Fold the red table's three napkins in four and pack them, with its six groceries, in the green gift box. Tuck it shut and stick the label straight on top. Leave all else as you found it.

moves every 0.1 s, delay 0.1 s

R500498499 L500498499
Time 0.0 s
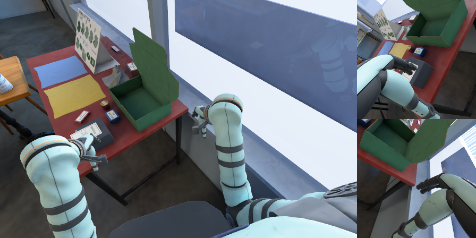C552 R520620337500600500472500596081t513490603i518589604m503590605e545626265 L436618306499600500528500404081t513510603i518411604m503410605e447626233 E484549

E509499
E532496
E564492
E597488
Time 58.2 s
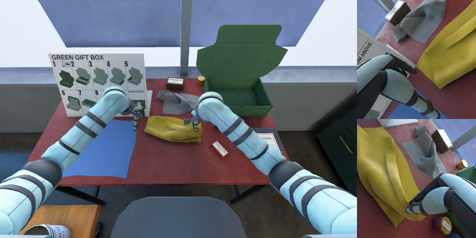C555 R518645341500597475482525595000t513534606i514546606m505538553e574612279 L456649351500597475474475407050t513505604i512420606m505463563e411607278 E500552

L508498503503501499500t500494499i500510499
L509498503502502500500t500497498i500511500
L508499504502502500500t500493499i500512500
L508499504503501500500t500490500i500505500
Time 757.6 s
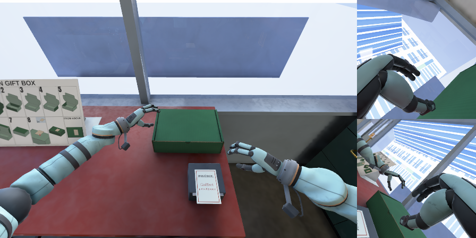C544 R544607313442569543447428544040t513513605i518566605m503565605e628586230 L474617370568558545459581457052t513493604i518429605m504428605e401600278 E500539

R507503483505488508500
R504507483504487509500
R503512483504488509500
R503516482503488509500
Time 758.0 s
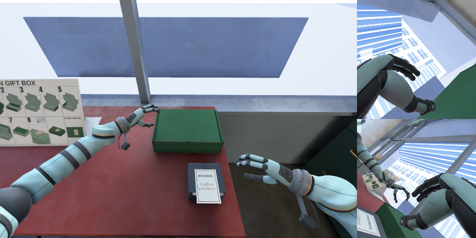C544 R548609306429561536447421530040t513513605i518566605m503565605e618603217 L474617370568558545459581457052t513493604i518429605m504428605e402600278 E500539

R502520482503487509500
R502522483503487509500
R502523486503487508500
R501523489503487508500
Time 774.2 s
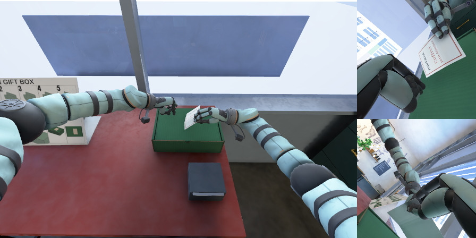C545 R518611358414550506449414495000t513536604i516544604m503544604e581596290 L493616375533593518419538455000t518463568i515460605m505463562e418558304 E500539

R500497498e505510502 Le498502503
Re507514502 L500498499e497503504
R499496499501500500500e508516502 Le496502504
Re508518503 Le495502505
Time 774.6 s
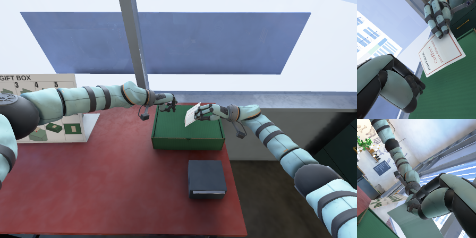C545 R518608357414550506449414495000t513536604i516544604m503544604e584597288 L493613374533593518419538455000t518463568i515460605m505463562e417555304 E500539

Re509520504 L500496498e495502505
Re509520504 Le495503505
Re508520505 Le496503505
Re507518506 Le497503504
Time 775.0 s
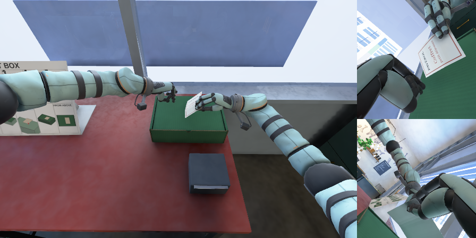C548 R518597352414551507449414494000t513536604i516544604m503544604e588595283 L493602368533593518419538455000t518463568i515460605m505463562e414545300 E500539

R500498499e506517506 L500498498e498504504
Re505515506 Le498504504
Rt500514494i500489495e503513505 L500499499e499505503
R500499498e501509504 Le500505503
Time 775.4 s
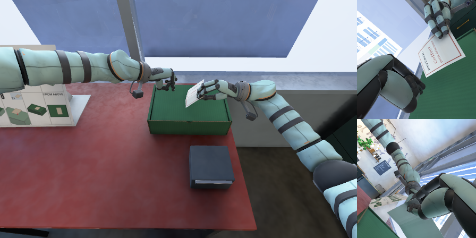C550 R518588347414551507449414494000t513536604i516544604m503544604e592594281 L493593363533593518419538455000t518463568i515460605m505463562e412537297 E500539

Re500505503 L500499498
hold
hold
hold
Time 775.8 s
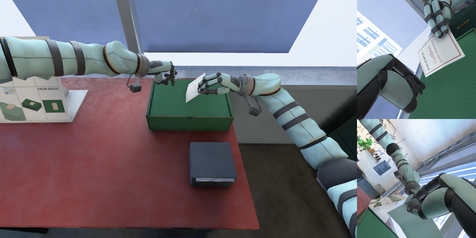C551 R518583344414551507449414494000t512536604i516544604m503544604e593592279 L493588361533593518419538455000t518463568i515460605m505463562e411532294 E500539

hold
L500499499
R499499499
R497500501
R495502503
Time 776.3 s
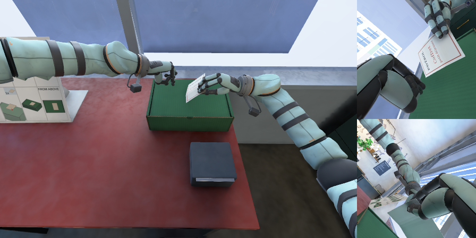C551 R518584344414550507449414494000t512536604i516544604m503544604e593592279 L493589361533593518419538455000t518463568i515460605m505463562e411532295 E500539

R493503506
R492504507
R493504507
R494504505
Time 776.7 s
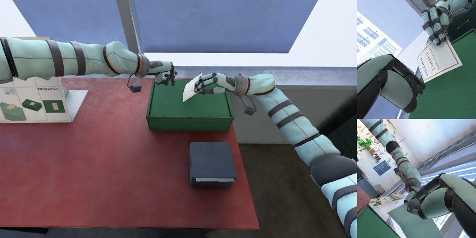C551 R515586347414550506449414494000t512536604i516544604m503544604e590592281 L493589361533593518419538455000t518463568i515460605m505463562e412533295 E500539

R496504504
R497505502
R499504501
R501504500
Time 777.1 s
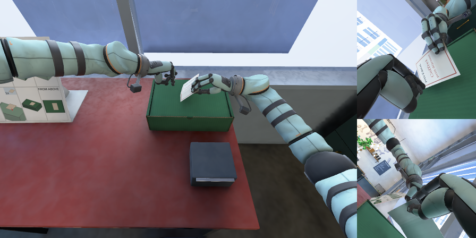C551 R513588350414550506449414494000t512536604i516544604m503544604e587591283 L493589361533593518419538455000t518463568i515460605m505463562e412532295 E500539

R502504499
R503504498
R504503498
R504503498
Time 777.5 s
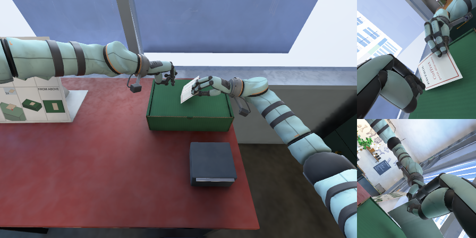C551 R514591350414550506449414494000t512536604i516544604m503544604e587592283 L493589361533593518419538455000t518463568i515460605m505463562e412533295 E500539

R503503499
R502502499
R502502498
R502502498
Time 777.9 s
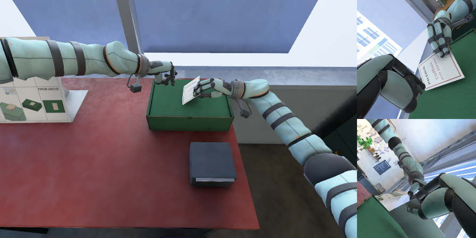C551 R515592350414550507449414494000t512536604i516544604m503544604e587592282 L493589361533593518419538455000t518463568i515460605m505463562e411533295 E500539

R502501499
R502501499
R502501498
R502501498
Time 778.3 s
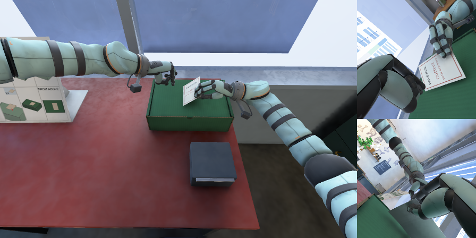C551 R516594350414550507449414494000t512536604i516544604m503544604e587593282 L493589361533593518419538455000t518463568i515460605m505463562e411533295 E500539

R502500499
hold
hold
hold
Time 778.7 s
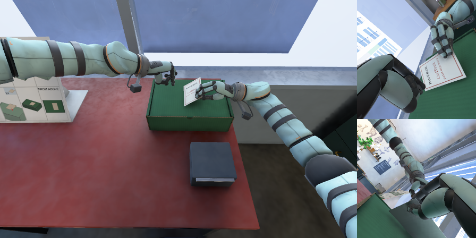C551 R517595350414550507449414494000t512536604i516544604m503544604e588593282 L493589361533593518419538455000t518463568i515460605m505463562e411533295 E500539

L503500497500500501500
R500498498 L506502494
R501498498 L509504491
L512505490
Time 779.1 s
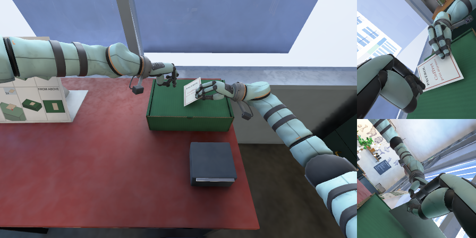C551 R517595350414550507449414494000t512536604i516544604m503544604e588593282 L495590360532593518419537455000t518463568i515460605m505463562e413532295 E500539

R501497499 L512506491
L511506491
L510506492
R500498498 L509506493
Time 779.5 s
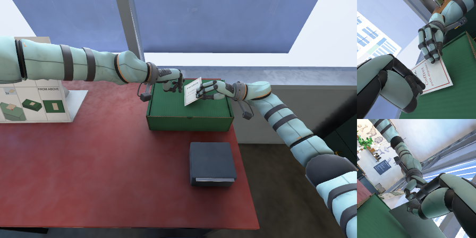C551 R518594350414550507449414494000t512536604i516544604m503544604e588592282 L500593356532593518419537455000t518463568i515460605m505463562e415531296 E500539

L508505494
L508505494
L507505494
L506505495
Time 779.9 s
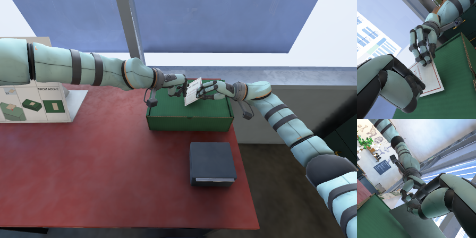C551 R518594350414550507449414494000t512536604i516544604m503544604e588592281 L504596354533593518419537455000t518463568i515460605m505463562e418532297 E500539

L504504497
L502503498
L501503499
L500502499
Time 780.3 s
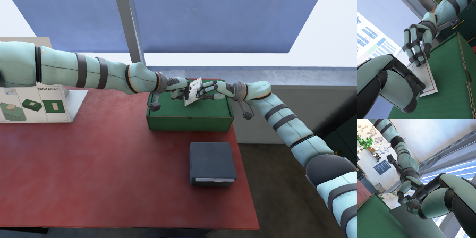C551 R518594350414550507449414494000t512536604i516544604m503544604e588592281 L506599354532593518419537455000t518463568i515460605m505463562e420533298 E500539

L500501498
L500501498
hold
hold
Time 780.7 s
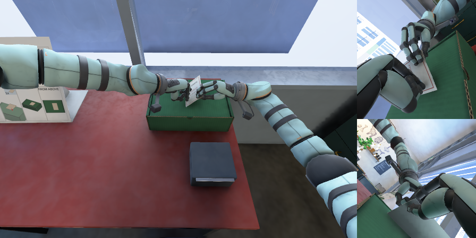C551 R518594350414550507449414494000t512536604i516544604m503544604e588592281 L506600353532593518419537455000t518463568i515460605m505463562e420534298 E500539

L499498499
hold
hold
hold
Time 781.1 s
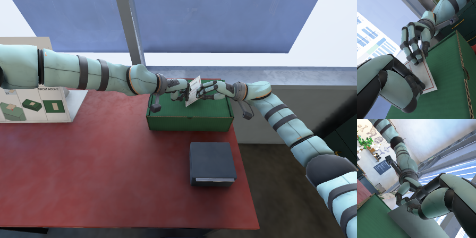C551 R518594350414550507449414494000t512536604i516544604m503544604e588592281 L506600354532593518419537455000t518463568i515460605m505463562e420534298 E500539

L500500499
L501501499
L501501498
L500501498
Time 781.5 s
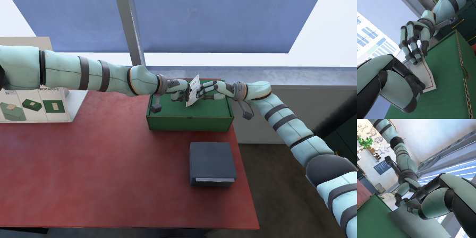C551 R518594350414550507449414494000t512536604i516544604m503544604e588592281 L506601354532593518419537455000t518463568i515460605m505463562e420534298 E500539

hold
L500499499
hold
hold
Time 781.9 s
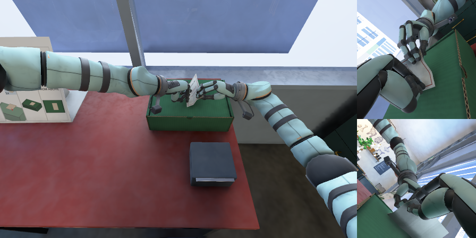C551 R518594350414550507449414494000t512536604i516544604m503544604e588593282 L506601354532593518419537455000t518463568i515460605m505463562e420535298 E500539

Rt501510496i501491496m500495498
Rt500503499i501497499m500498499
Rt500499500i500501500m500501500
Rt500499500i499502500m500502500
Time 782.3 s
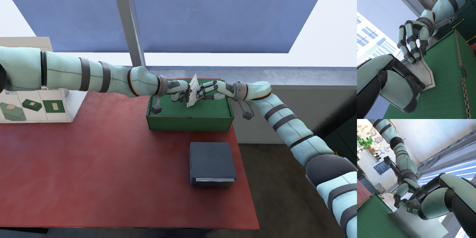C551 R518594350414550507449414494000t512535604i517544605m503544605e588592281 L506601354532593518419537455000t518463568i515460605m505463562e420535298 E500539

Rt500498500i499502500m500502500
Rt500498500i499503500m500503500
Rt500493500i500506500m500506500
Rt500491500m500507500
